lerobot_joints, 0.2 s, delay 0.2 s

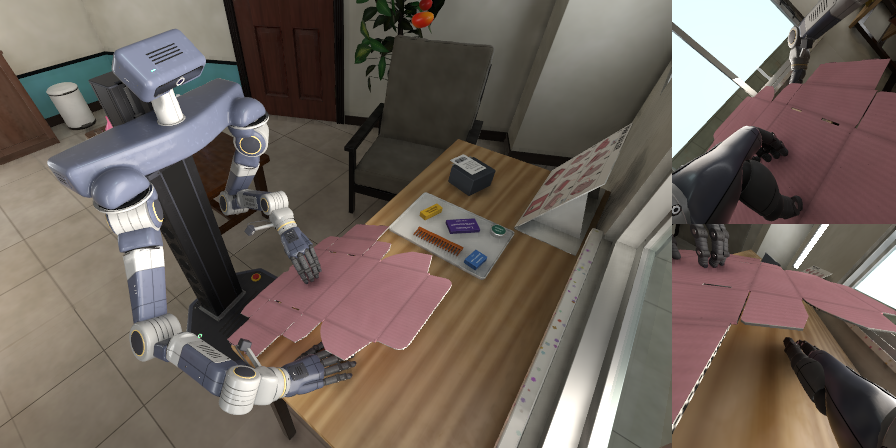R joints 41 50 -44 63 77 -78 -63, 591 -219 761, 10 19 -98, 47 86 21, 30, tips 55 104 74, 27 143 97, 4 153 101, -18 145 98, -40 123 85. L joints 38 -21 -61 128 -4 -53 -28, 403 6 800, 46 -11 -88, -72 53 -45, 60, tips 14 -9 125, 21 -81 126, 4 -86 125, -12 -88 122, -27 -90 109. Torso joints 445. Base. Camera 831 -468 1621, -39 60 -70, 85 53 -2
{"right_j1.pos": 40.5, "right_j2.pos": 50.4, "right_j3.pos": -44.1, "right_j4.pos": 62.7, "right_j5.pos": 76.7, "right_j6.pos": -78.0, "right_j7.pos": -63.0, "right_grip.pos": 31, "right_thumb_x.pos": 55.2, "right_thumb_y.pos": 103.7, "right_thumb_z.pos": 74.0, "right_index_x.pos": 26.9, "right_index_y.pos": 143.0, "right_index_z.pos": 96.9, "right_middle_x.pos": 3.8, "right_middle_y.pos": 153.3, "right_middle_z.pos": 101.5, "right_ring_x.pos": -17.5, "right_ring_y.pos": 144.9, "right_ring_z.pos": 97.6, "right_little_x.pos": -39.6, "right_little_y.pos": 122.9, "right_little_z.pos": 84.8, "left_j1.pos": 37.7, "left_j2.pos": -21.5, "left_j3.pos": -60.7, "left_j4.pos": 127.6, "left_j5.pos": -3.5, "left_j6.pos": -53.1, "left_j7.pos": -27.8, "left_grip.pos": 63, "left_thumb_x.pos": 13.7, "left_thumb_y.pos": -8.6, "left_thumb_z.pos": 124.5, "left_index_x.pos": 21.0, "left_index_y.pos": -81.3, "left_index_z.pos": 125.7, "left_middle_x.pos": 4.2, "left_middle_y.pos": -86.4, "left_middle_z.pos": 125.0, "left_ring_x.pos": -12.5, "left_ring_y.pos": -88.3, "left_ring_z.pos": 121.6, "left_little_x.pos": -27.3, "left_little_y.pos": -89.9, "left_little_z.pos": 109.0, "t1.pos": 444.7, "forward.pos": 0.0, "left.pos": 0.0, "turn_left.pos": 0.0}

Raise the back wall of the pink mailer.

{"right_j1.pos": 25.9, "right_j2.pos": 55.7, "right_j3.pos": -38.9, "right_j4.pos": 38.0, "right_j5.pos": 93.5, "right_j6.pos": -80.2, "right_j7.pos": -88.0, "right_grip.pos": 31, "right_thumb_x.pos": 54.8, "right_thumb_y.pos": 104.0, "right_thumb_z.pos": 74.2, "right_index_x.pos": 26.9, "right_index_y.pos": 143.2, "right_index_z.pos": 96.8, "right_middle_x.pos": 3.9, "right_middle_y.pos": 153.3, "right_middle_z.pos": 101.4, "right_ring_x.pos": -17.6, "right_ring_y.pos": 145.0, "right_ring_z.pos": 97.4, "right_little_x.pos": -39.6, "right_little_y.pos": 122.9, "right_little_z.pos": 84.7, "left_j1.pos": 37.6, "left_j2.pos": -21.2, "left_j3.pos": -59.9, "left_j4.pos": 126.4, "left_j5.pos": -2.4, "left_j6.pos": -51.9, "left_j7.pos": -28.2, "left_grip.pos": 63, "left_thumb_x.pos": 14.7, "left_thumb_y.pos": -9.3, "left_thumb_z.pos": 124.4, "left_index_x.pos": 21.0, "left_index_y.pos": -84.9, "left_index_z.pos": 125.7, "left_middle_x.pos": 4.2, "left_middle_y.pos": -86.2, "left_middle_z.pos": 125.8, "left_ring_x.pos": -12.5, "left_ring_y.pos": -88.1, "left_ring_z.pos": 121.6, "left_little_x.pos": -27.0, "left_little_y.pos": -89.5, "left_little_z.pos": 108.8, "t1.pos": 444.3, "forward.pos": 0.2, "left.pos": -0.2, "turn_left.pos": 0.0}
